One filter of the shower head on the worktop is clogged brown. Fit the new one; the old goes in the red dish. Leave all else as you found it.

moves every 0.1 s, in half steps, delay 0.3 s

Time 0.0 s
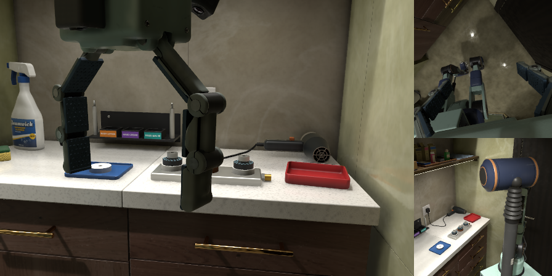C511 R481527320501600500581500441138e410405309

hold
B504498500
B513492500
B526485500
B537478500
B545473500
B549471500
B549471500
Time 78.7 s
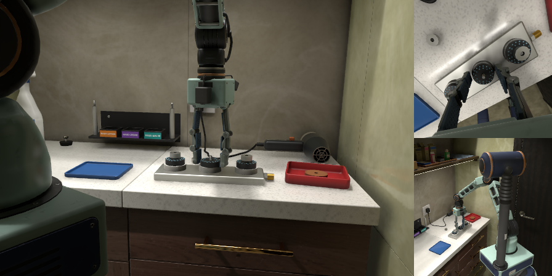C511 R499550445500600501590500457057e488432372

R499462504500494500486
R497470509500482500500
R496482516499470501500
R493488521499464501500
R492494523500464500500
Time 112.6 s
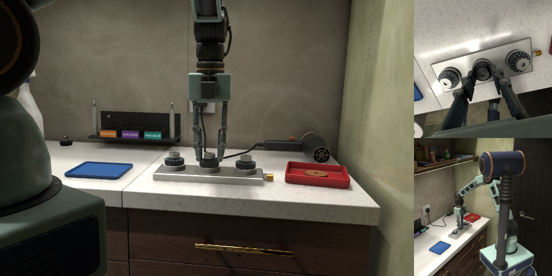C511 R499548444500600501600500499037e486429371

R499506499499392501500
R499506499499390501500e537526491
R499508499497392500500
R499508499497392500500
R499508499499392501500
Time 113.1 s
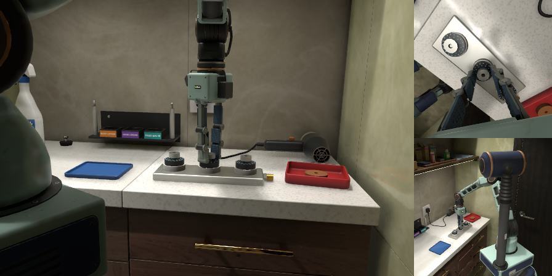C511 R499547444500600501552500585037e495433367

R499510499497392503500e535532492
R499510499496392502500e537536494
R499510499497400500490
R499510499497434500490
R499510499499480501490
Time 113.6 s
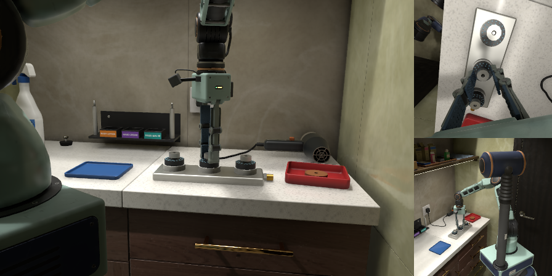C511 R499547444500600500453499588037e504440364

R500512497499538501491
R500512497499586499500
R499510499499608499500
R499510499499612499500
R499512499499614499496e471480516
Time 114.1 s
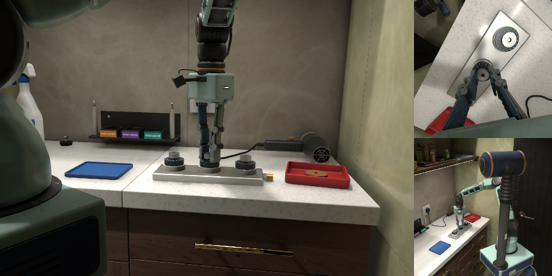C511 R499547444499600501438499578025e507443363

R499512499499614499500e472482515
R499512499499614499500
R499512499499614499500
R499512499499616499500
R499512499500616500500
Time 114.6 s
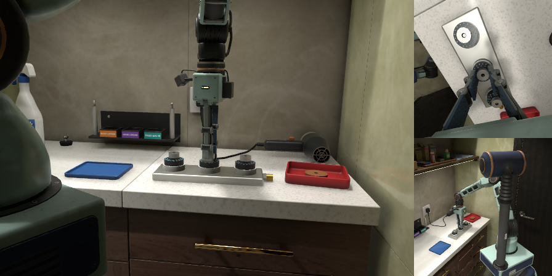C511 R499547444499600501535499594025e499436366

R499512499499612499500
R499512499499614499500
R500512497500612497500
R500512497500614497500e471492516
R500512497499616499500
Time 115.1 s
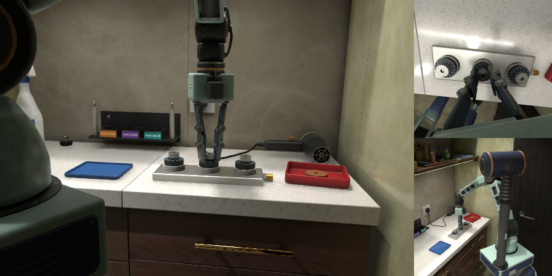C511 R499548444499600501599500516025e490431370

R501512499499612499500
R500512497500612497500
R500512497500614497500
R500514497499614499500
R501514499499614499500
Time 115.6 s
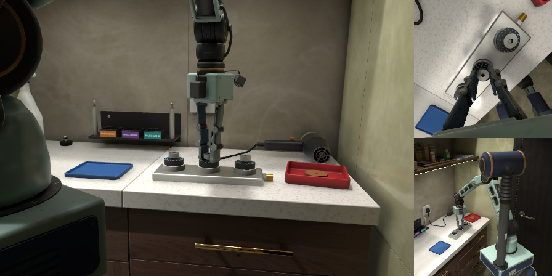C511 R499548444500600501564501423025e482428373

R501514499499614499500
R500514497499612499500
R500514497499614499500
R500514497499614499500e475506517
R500514497499614499500e476506519
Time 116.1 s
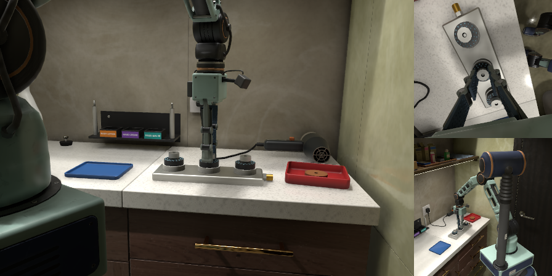C511 R499548444500600501465501406025e473427377

R500514497499614499500e472506520
R500514497497616500500
R500514497497608500500
R500514497499568499500
hold
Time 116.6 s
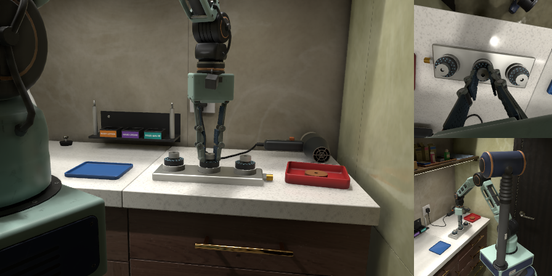C511 R499548444500600501402500482025e466427381

hold
R500514497497504500500
hold
hold
R500506497
R498498496497502500513
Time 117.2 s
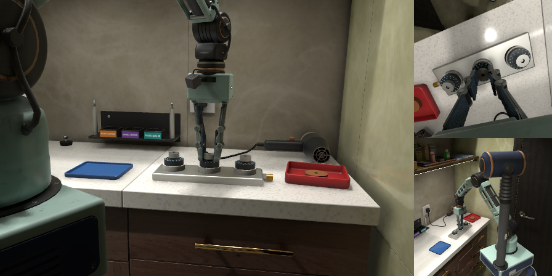C511 R499548444500600500402500522025e462427383

R500498497497498500500
R500498500500488500500
R500498500500450500500
R500498500500412500500
R500500500499394501500
R500502500499390501500
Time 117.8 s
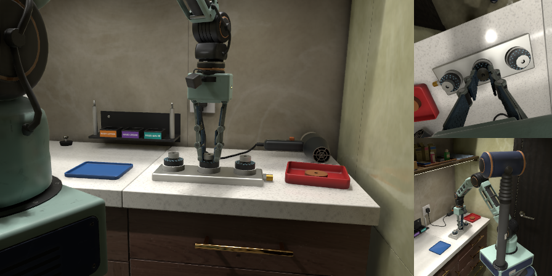C511 R499548443500600500402500518025e462427382

R501502501500390500500
R500502500500390500500e532500484
R500502500499392501500
R500502500499392501500
R499502501499392501500
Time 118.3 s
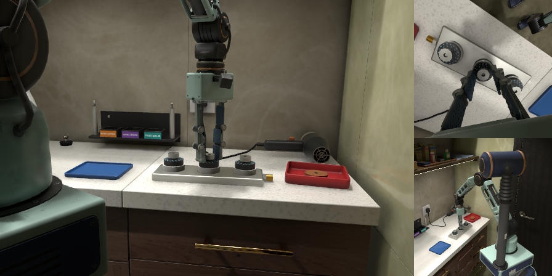C511 R499548443501600500428500430038e468426379

R500504500499390501500
R500504500499390501500
R499504499499392501500
R499504499499392501500e536508485
R500506500499390501500
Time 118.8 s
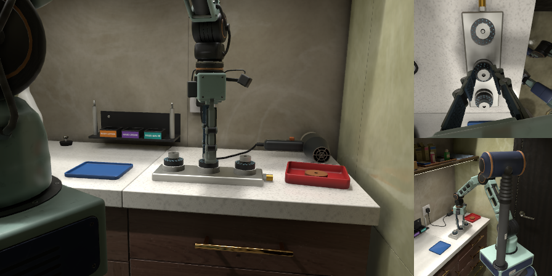C511 R499548444501600500524500403038e476427375

R501506499499390501500
R499506499499390501500
R499506499499392501500
R501508499497392500500
R501508499497390500500e538520489
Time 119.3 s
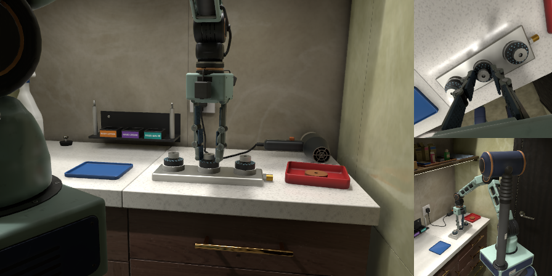C511 R499548444500600501596500471038e485429371

R501508499499390501500e539522488
R501508499499390501500e537524488
R501510499499390501500e535524489
R501510499499390501500e534526491
R501510501499392501500e534528494
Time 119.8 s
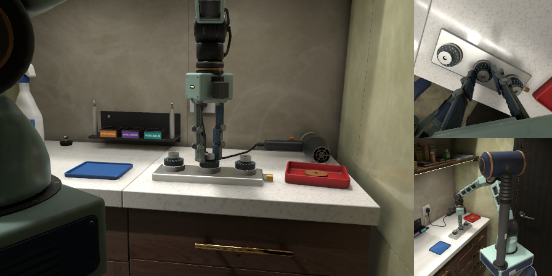C511 R498547444499600501574500567038e493433368

R501512501497392500500e534528494
R500512500497392500500e532530492
R500512500499390501500
R500512500499400501490
R500512500499436501490
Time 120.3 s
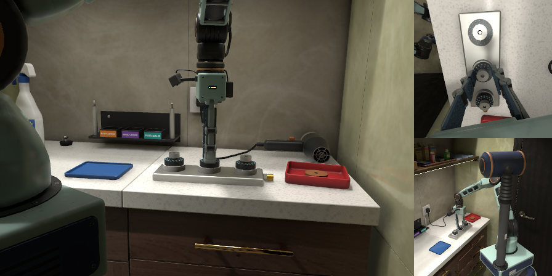C511 R498547444499600500479500598038e502439365

R500512500499478501490
R500512497500498500484
hold
R500512497497502500500
hold
